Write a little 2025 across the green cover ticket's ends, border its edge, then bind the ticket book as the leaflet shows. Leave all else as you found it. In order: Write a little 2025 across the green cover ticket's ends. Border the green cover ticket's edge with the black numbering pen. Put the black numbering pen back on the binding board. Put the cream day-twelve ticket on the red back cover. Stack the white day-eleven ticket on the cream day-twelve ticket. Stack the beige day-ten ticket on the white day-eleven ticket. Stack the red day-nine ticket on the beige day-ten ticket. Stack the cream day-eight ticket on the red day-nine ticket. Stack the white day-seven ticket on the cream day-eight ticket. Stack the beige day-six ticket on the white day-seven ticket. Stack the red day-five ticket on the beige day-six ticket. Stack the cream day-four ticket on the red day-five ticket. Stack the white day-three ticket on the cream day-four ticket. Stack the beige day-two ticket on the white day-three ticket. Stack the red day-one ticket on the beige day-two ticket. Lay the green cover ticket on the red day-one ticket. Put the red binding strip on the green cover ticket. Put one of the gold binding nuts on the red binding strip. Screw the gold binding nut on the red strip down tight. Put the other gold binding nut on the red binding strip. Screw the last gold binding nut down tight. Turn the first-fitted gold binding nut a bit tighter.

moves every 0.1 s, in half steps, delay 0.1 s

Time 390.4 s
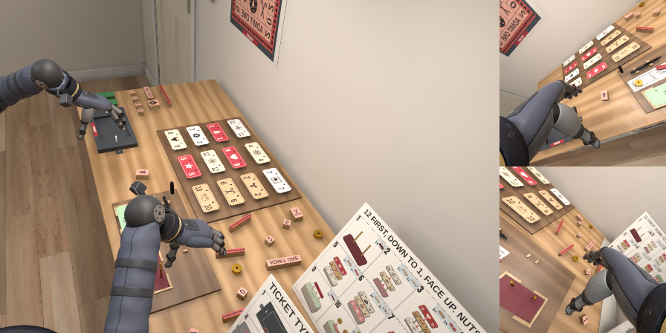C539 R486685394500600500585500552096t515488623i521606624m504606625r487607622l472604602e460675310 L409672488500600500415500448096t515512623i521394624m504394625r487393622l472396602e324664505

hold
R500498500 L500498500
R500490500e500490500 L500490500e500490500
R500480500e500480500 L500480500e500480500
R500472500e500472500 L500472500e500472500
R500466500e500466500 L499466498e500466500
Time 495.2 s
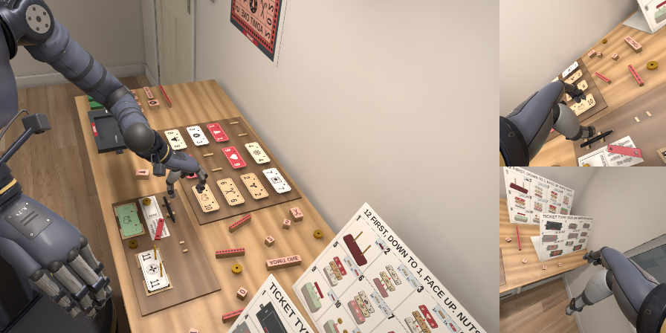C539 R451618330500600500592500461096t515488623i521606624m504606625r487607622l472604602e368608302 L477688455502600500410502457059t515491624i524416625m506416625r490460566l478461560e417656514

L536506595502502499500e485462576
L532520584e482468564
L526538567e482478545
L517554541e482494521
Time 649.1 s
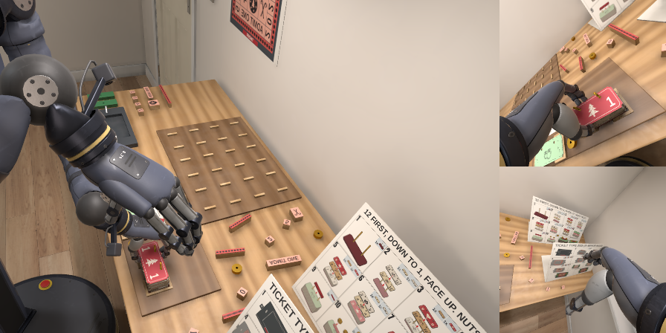C539 R478603342500600500598500482096t515488623i521606624m504606625r487607622l472604602e403593297 L459706407501600503409502458047t514487624i524425625m506425625r490457556l478458551e395656466

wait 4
Lt501493500i500503500m500503500
Lt500501500i500501500m500501500
Lt500502500i500498500m500499500
Lt500503500i500497500m500497500
Lt500503500i500496500m500496500
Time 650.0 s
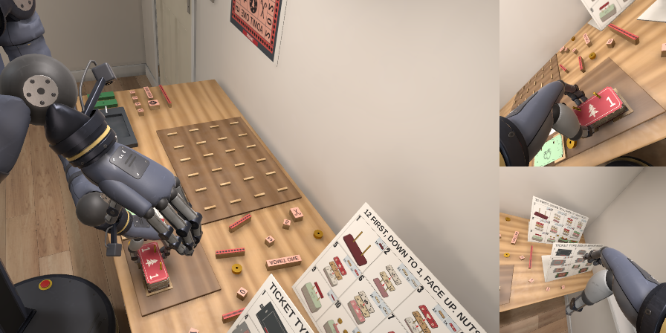C539 R478603342500600500598500482096t515488623i521606624m504606625r487607622l472604602e403593297 L459706407501600503409502458051t514489624i524424625m506424625r490457556l478458551e395656465

Lt500504500i500493500m500493500r500501502l500501501
Lt501501500r500504504l501503503
Lr500501505l500501504
Lr500501503l501502504
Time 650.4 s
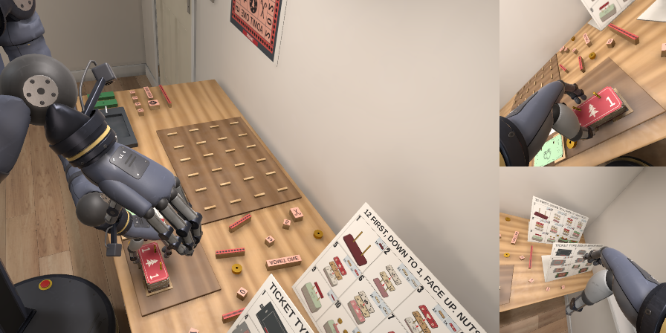C539 R478603342500600500598500482096t515488623i521606624m504606625r487607622l472604602e403593297 L459706407501600503409502458060t514492624i524417625m506417625r490459558l478460553e395656465

Lt501499500i499499500r500499505l501501506
hold
Ll500500503
Lr500500502
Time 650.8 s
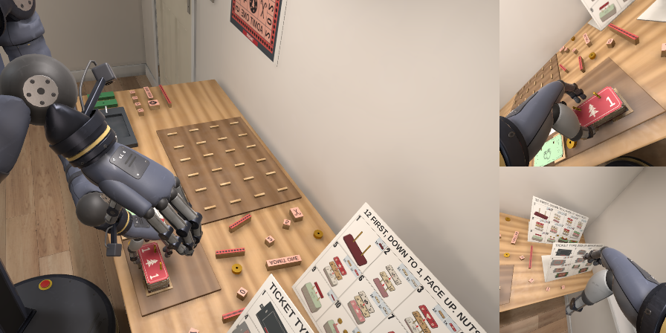C539 R478603342500600500598500482096t515488623i521606624m504606625r487607622l472604602e403593297 L459706407501600503409502458060t515491624i524416625m506416625r490459564l479461559e395656465

Ll500500501
Lr500501501
L499486503r500501501
L499462503e510498505
L498440505
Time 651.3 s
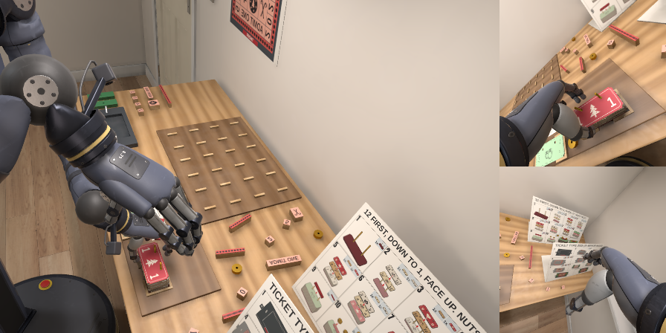C539 R478603342500600500598500482096t515488623i521606624m504606625r487607622l472604602e403593297 L459702407501600503409502458060t515491624i523416625m506416625r490460566l479461560e395656466

L493424511
L479430531
L462458560
L449484582498500501500e462508584
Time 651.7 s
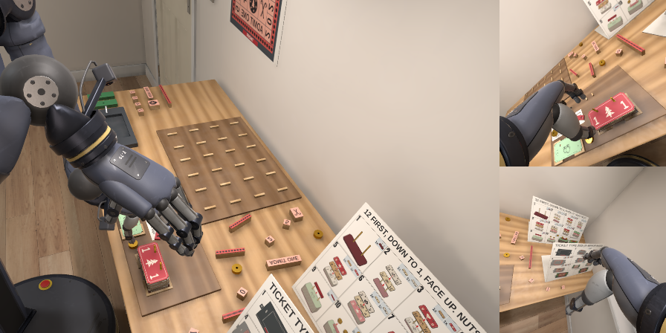C539 R478603342500600500598500482096t515488623i521606624m504606625r487607622l472604602e403593297 L454689414501600502409502458060t515491624i523416625m506416625r490460566l479461560e393657473

L441496591e454502597
L442500593
L443502590500500500500
L450516580
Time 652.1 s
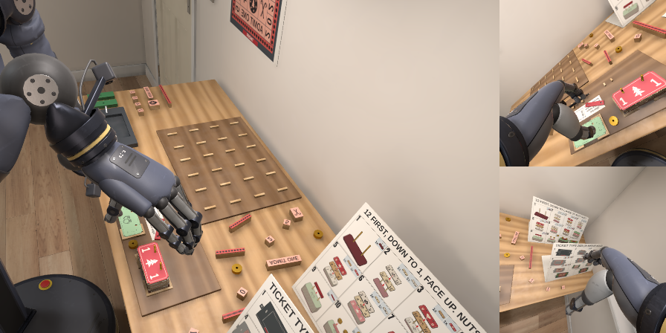C539 R478603342500600500598500482096t515488623i521606624m504606625r487607622l472604602e403593297 L441688434501600501409501458060t515491624i523416625m506416625r490460566l479461560e382656494

L459536563500500500500
L473552544
L488562521e484490527
L496564508e495496510
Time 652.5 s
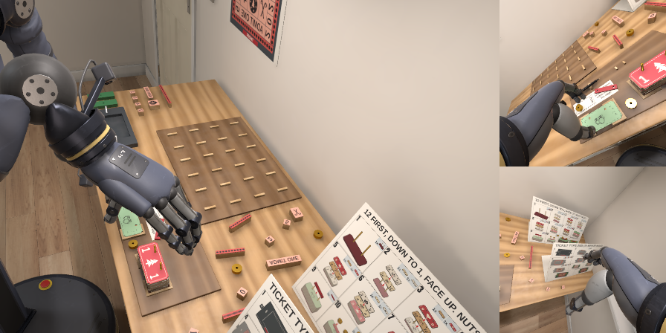C539 R478603342500600500598500482096t515488623i521606624m504606625r487607622l472604602e403593297 L435699444501600501409501458060t515491624i523416625m506416625r490460566l479461560e374653505

L500558500
L499542498
hold
hold
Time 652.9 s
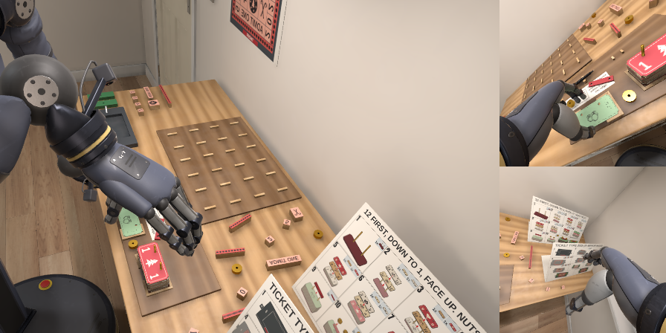C539 R478603342500600500598500482096t515488623i521606624m504606625r487607622l472604602e403593297 L435708444501600501409501458060t515491624i523416625m506416625r490460566l479461560e374653505

L500500500
hold
L500500500
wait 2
L500514500499502498500
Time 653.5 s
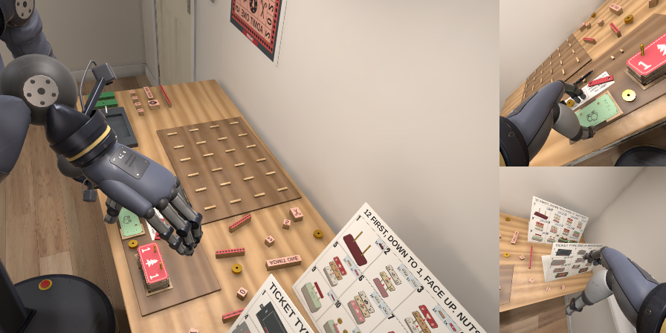C539 R478603342500600500598500482096t515488623i521606624m504606625r487607622l472604602e403593297 L435708444501600501409501458060t515491624i523416625m506416625r490460566l479461560e373653505

L499530498
L499534498501500497500
L499528498
L500516500500500500500
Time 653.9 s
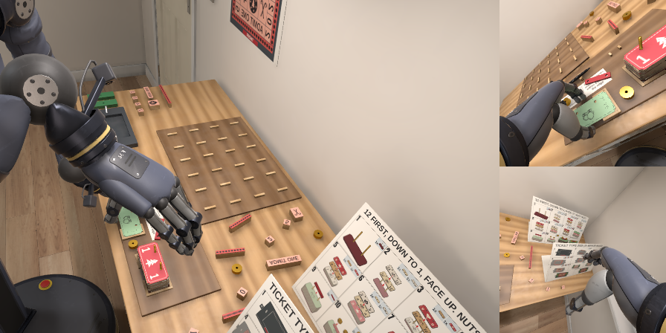C539 R478603342500600500598500482096t515488623i521606624m504606625r487607622l472604602e403593297 L435713444503600501409503459060t515491624i523416625m506416625r490460566l479461560e373653503

hold
hold
Lm501499501
Lt500495500i500504500m501504501
Lt500488500i500512500m501511500
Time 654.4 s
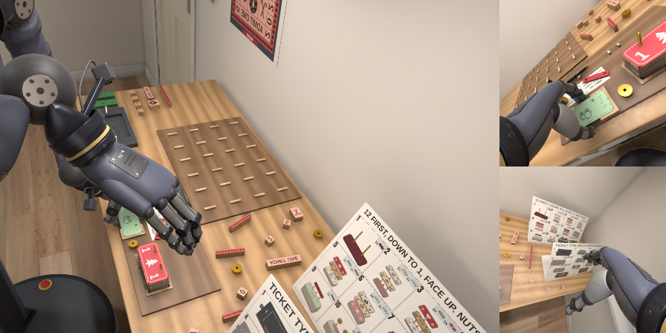C539 R478603342500600500598500482096t515488623i521606624m504606625r487607622l472604602e403593297 L435714444503600501409503459060t515491624i523416625m506416625r490460566l479461560e373653503

Lt500488500i500512500m500512500
L498504501t500489500i500510500m500511500
Lt500496500i500500499m500498500l500500499
Lt501491499i500502499m500500499r500500498l500500498
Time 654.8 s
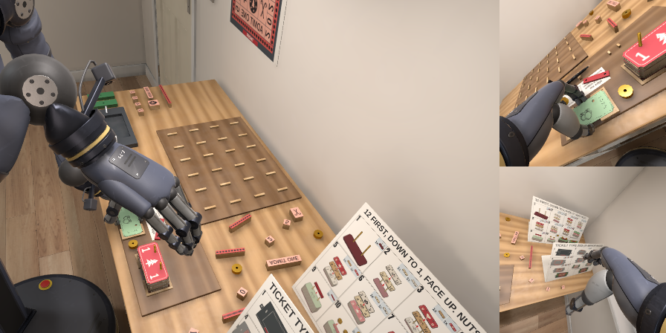C539 R478603342500600500598500482096t515488623i521606624m504606625r487607622l472604602e403593297 L435714444503600501409503459048t515487625i524423626m506423626r490460566l479461560e373653503

Lt501486498i499504499m500502499r500500497l501500497
Lm500504499
Lt501486498i499508499m500507499r500500497l501499497
Lr500500497
L501504502
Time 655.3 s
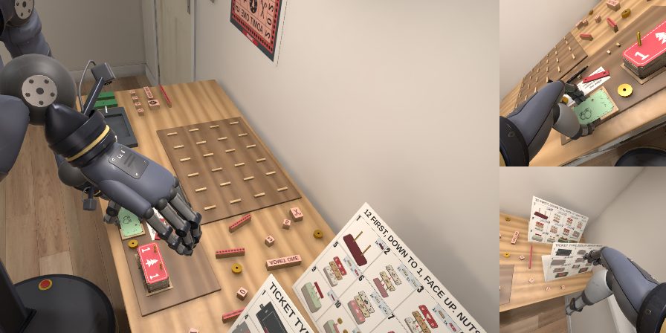C539 R478603342500600500598500482096t515488623i521606624m504606625r487607622l472604602e403593297 L435714443503600501409503459048t515485624i523422625m507422625r490460562l479461556e373653503

Lr500500497l500500498
L501502502
L501498502
L501496502r500499498l500499498
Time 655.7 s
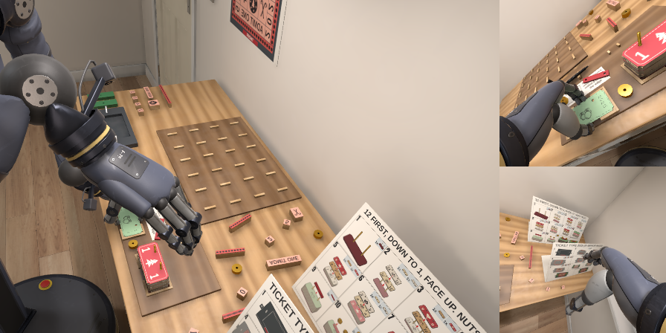C539 R478603342500600500598500482096t515488623i521606624m504606625r487607622l472604602e403593297 L435714444502600501409502459048t515485624i523423625m507423625r490460559l479460554e373653503

L500492500
L500486500
L500478500r499499498l500499499
L500470500e507498508
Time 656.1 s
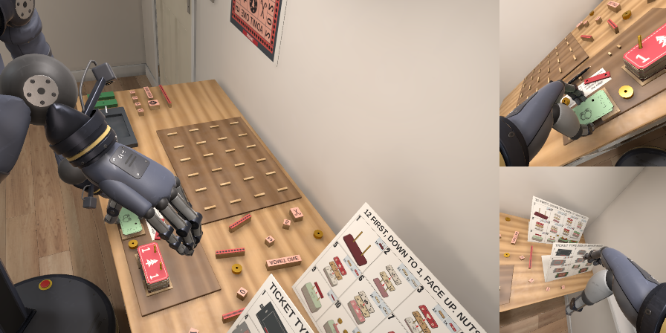C539 R478603342500600500598500482096t515488623i521606624m504606625r487607622l472604602e403593297 L435711444502600501409503459047t515485624i523423625m507423625r490459557l479459552e373653504

L500460500
L500440500r500498499
L502422495
L513420478e524508477
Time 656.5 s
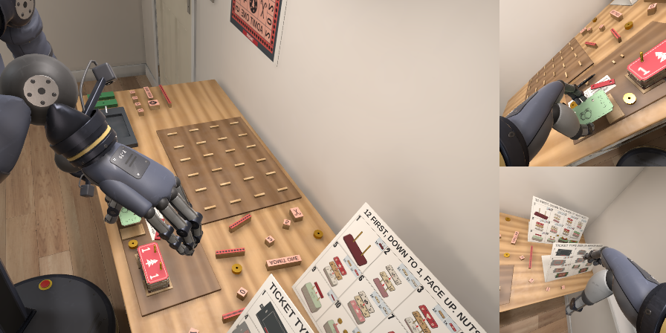C539 R478603342500600500598500482096t515488623i521606624m504606625r487607622l472604602e403593297 L435698443502600501409503459047t515485624i523423625m507423625r490457556l478459551e374653505

L526430455e539516450
L540456433e548522426
L550482419e551520412
L554496413e552514407
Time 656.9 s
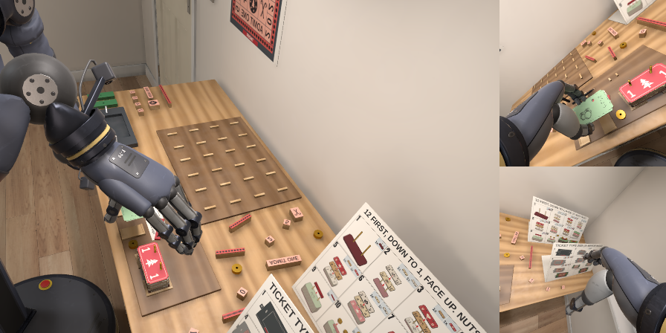C539 R478603342500600500598500482096t515488623i521606624m504606625r487607622l472604602e403593297 L443688430502600501409503458047t515485624i523423625m507423625r490457556l478459551e384657490

L552500414e549506410
L550500414498500501500e548498413
L550502419
L544512427
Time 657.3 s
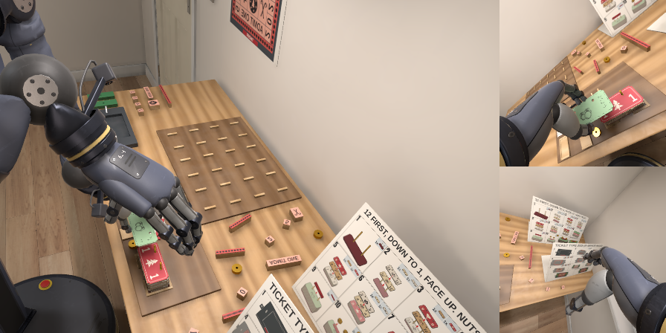C539 R478603342500600500598500482096t515488623i521606624m504606625r487607622l472604602e403593297 L455689411502600501409502458047t515485624i523423625m507423625r490457556l478459551e394657471

L536526440500498500500
L521536465
L507538489
L499526503
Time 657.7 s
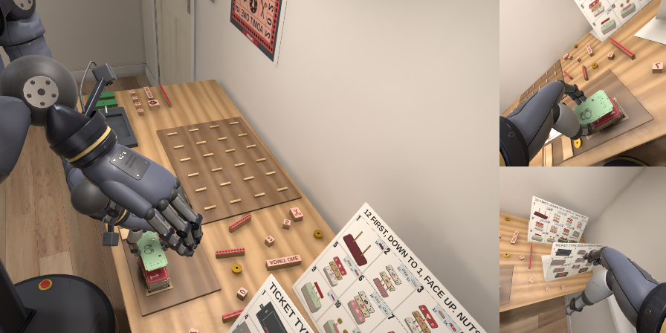C539 R478603342500600500598500482096t515488623i521606624m504606625r487607622l472604602e403593297 L460696403501600501409502458047t515485624i523423625m507423625r490457556l478459551e397656462

hold
hold
hold
hold
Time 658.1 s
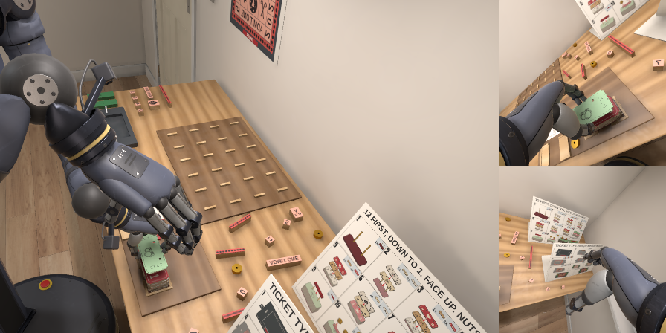C539 R478603342500600500598500482096t515488623i521606624m504606625r487607622l472604602e403593297 L460697403502600501409502458047t515485624i523423625m507423625r490457556l478459551e397656463

L500500500
hold
hold
hold
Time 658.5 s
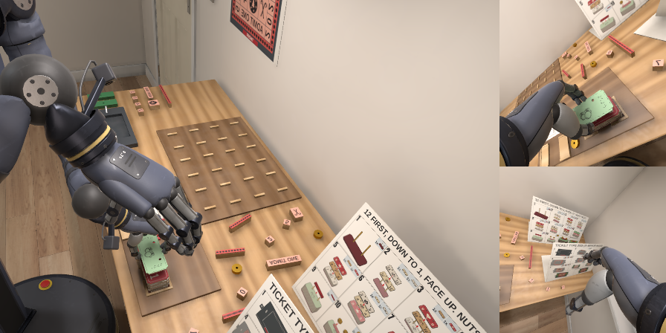C539 R478603342500600500598500482096t515488623i521606624m504606625r487607622l472604602e403593297 L460697403502600501409502458047t515485624i523423625m507423625r490457556l478459551e397656463

hold
L502506499500502500500
L502512499501502502500
L500514500
L500512500
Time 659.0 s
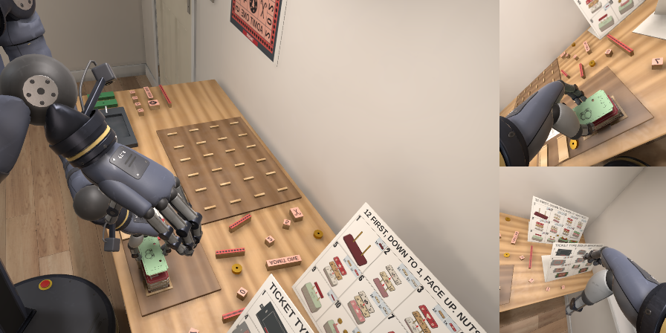C539 R478603342500600500598500482096t515488623i521606624m504606625r487607622l472604602e403593297 L460699403501600501409501458047t515485624i523423625m507423625r490457556l478459551e397656463

hold
hold
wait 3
L500514500497502499500
L500526500496504499500
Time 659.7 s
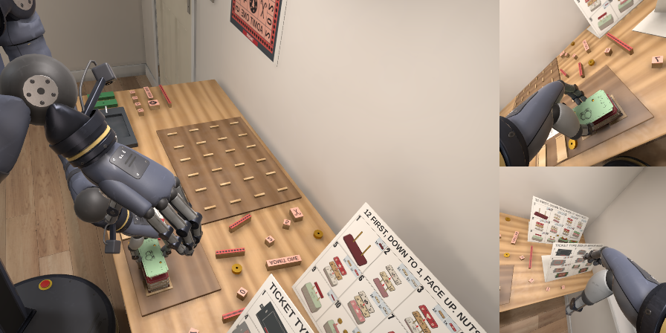C539 R478603342500600500598500482096t515488623i521606624m504606625r487607622l472604602e403593297 L460700403501600501409501459047t515485624i523423625m507423625r490457556l478459551e396656463

L499528503
L501520502
L500510500
hold
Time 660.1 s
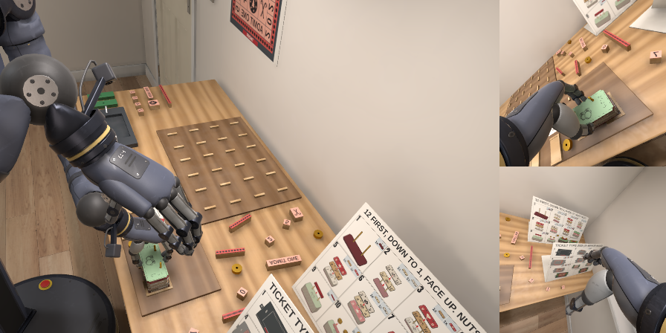C539 R478603342500600500598500482096t515488623i521606624m504606625r487607622l472604602e403593297 L460705403501600499408501460047t515485624i523423625m507423625r490457556l478459551e396656464

L500500500
hold
Lt500490499i500505500m499505499
Lt500497500i500502500m500502500
Lt500501500i500499500m500499500
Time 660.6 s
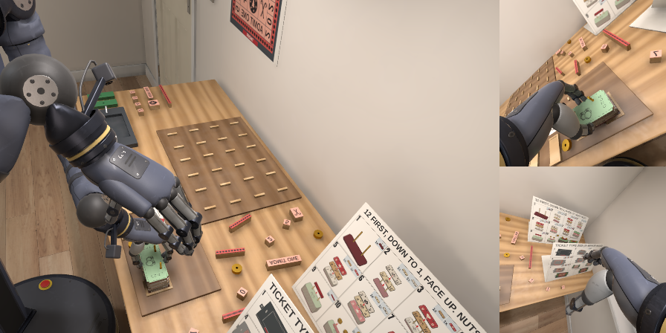C539 R478603342500600500598500482096t515488623i521606624m504606625r487607622l472604602e403593297 L460705403501600499408501460048t515486625i524422625m506422625r490457556l478459551e396656464

Lt500502500i500498500m500498500
Lt500503500i500496500m500496500
Lt500504500i500496500m500496500
Lt500504500i500496500m500495500r500502504l500501502
Li500497500r500501503l500502505
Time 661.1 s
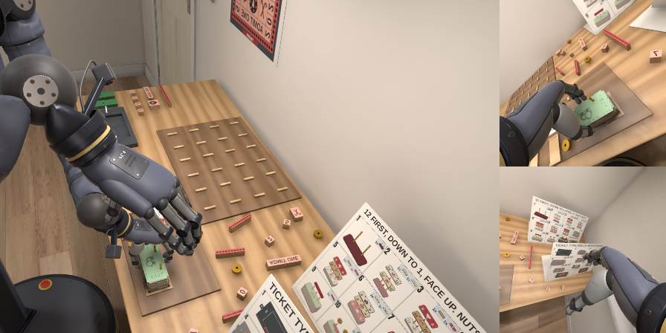C539 R478603342500600500598500482096t515488623i521606624m504606625r487607622l472604602e403593297 L460705403501600499408501460056t515489625i524418625m507418625r490457556l478459551e396656464

Lt500501500r500502507l500501504
Lr500500504
Lr500501503l501500502
Lr500500502
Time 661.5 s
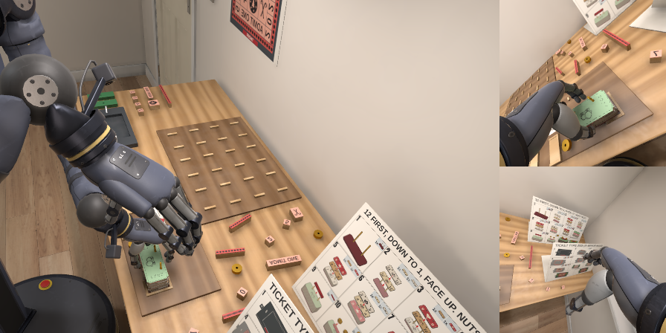C539 R478603342500600500598500482096t515488623i521606624m504606625r487607622l472604602e403593297 L460705403501600499408501460060t515491625i524416625m507416625r490459563l478460556e396656464

Lr500500502l500500502
Lr500500502l500500502
Lr500500502
L500496500
L500480500r500501501l500500501e506498506
L500462500e509498507
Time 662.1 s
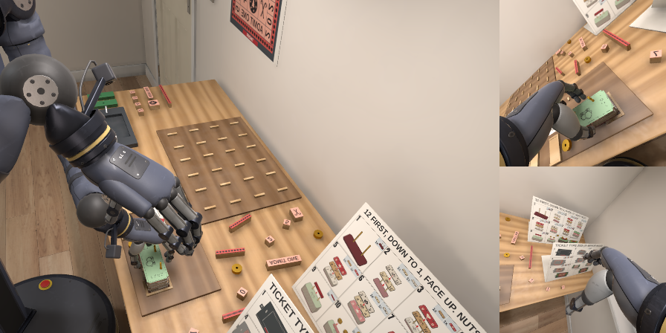C539 R478603342500600500598500482096t515488623i521606624m504606625r487607622l472604602e403593297 L460705403501600499408501460060t515491625i524416625m507416625r490459565l478460559e396656464

L501446502l501501501e508498504
L498438501e508498499
L500442500
L500456500
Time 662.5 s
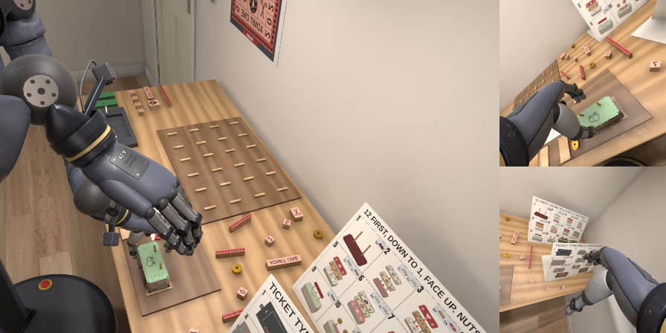C539 R478603342500600500598500482096t515488623i521606624m504606625r487607622l472604602e403593297 L460693403501600499408501460060t515491625i524416625m506416625r490460566l479461560e398655464

L500476500
hold
hold
L500500500
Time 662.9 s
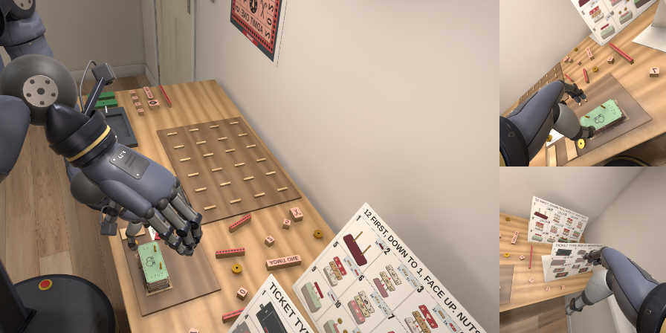C539 R478603342500600500598500482096t515488623i521606624m504606625r487607622l472604602e403593297 L460688403501600499408501460060t515491625i524416625m506416625r490460566l479461560e399655464

hold
Lt500502500i499497500m499505498
Lt500508501i497489501m498519490
Lt500516500i494486501m499537470
Lt500518498i494483498m501534456
Li494489497m502520461
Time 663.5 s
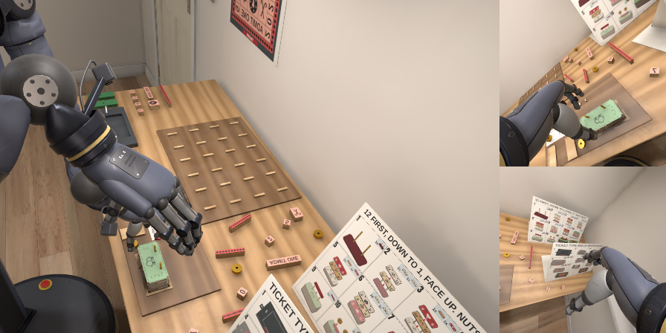C539 R478603342500600500598500482096t515488623i521606624m504606625r487607622l472604602e403593297 L460688403501600499408501460065t515506625i518400626m505451597r490460566l479461560e399655464

Lt500507498i497494498
Lm500501492
hold
hold
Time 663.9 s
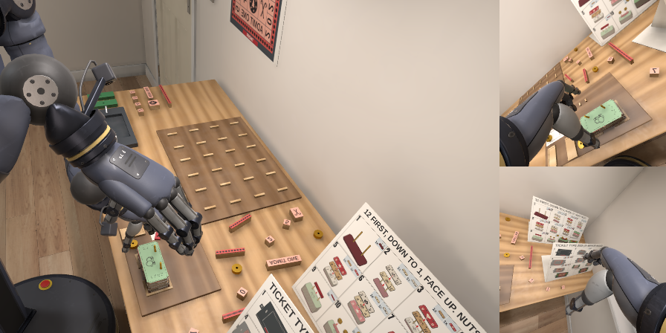C539 R478603342500600500598500482096t515488623i521606624m504606625r487607622l472604602e403593297 L460688403501600499408501460072t515513623i515394624m506457574r490460566l479461560e399655464

L499500520500508500500t500490501i500504501
L496500544500516500500t501484501i500511502
L495500570500520500500t500484498i500514501
L494500585500526500500t500487493i500514496e491498605
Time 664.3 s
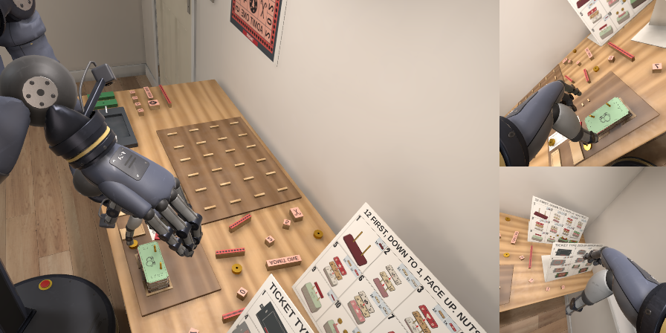C539 R478603342500600500598500482096t515488623i521606624m504606625r487607622l472604602e403593297 L459688412501600500405501469052t515498624i515405626m506457574r490460566l479461560e397656474

L495500593500530500500t501487485i500511490e489488619
L493502594501530502500t501490486i501512483e485480620
L492516586501526502500t501489489i501510486e482474610
L494532572500522500500t501490495i501510492
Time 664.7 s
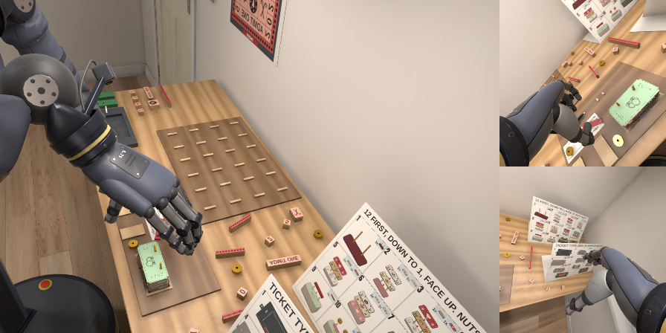C539 R478603342500600500598500482096t515488623i521606624m504606625r487607622l472604602e403593297 L458690431500600500400500491029t516484608i516422610m506457574r490460566l479461560e394652500

L497548550500516500500i501510498
L499558526500508500500i500505500
L499562509t500499500i501505500
L501562502
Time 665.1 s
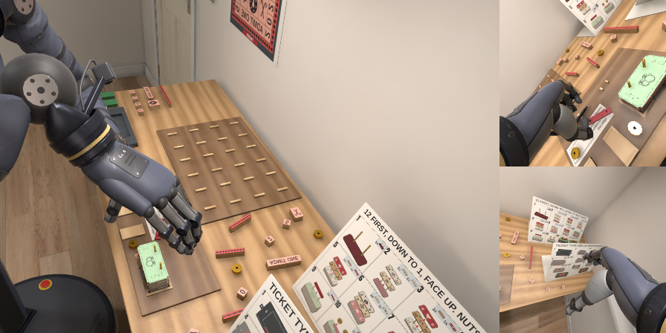C539 R478603342500600500598500482096t515488623i521606624m504606625r487607622l472604602e403593297 L457702439500600500400500498018t517476606i517430608m506457574r490460566l479461560e390650508

L500554500500500500500i500502500
L500546500t500501500
L498528501t500498499i500503499m500500499r500500499l500500499
Lt500497500i500501500m500500501r500499500l500499500
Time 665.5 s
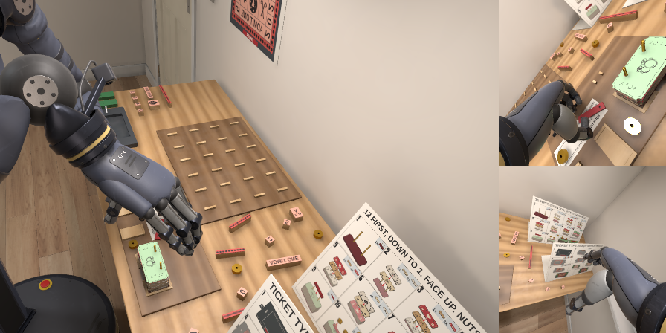C539 R478603342500600500598500482096t515488623i521606624m504606625r487607622l472604602e403593297 L457711439500600500400500499017t517476606i517433608m506457574r490460566l479461560e388651506

Lt500498499i500502499m500499500
Lt500499500i500499500m500500501r500500501
hold
Li500499501l500501500
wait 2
L502516499
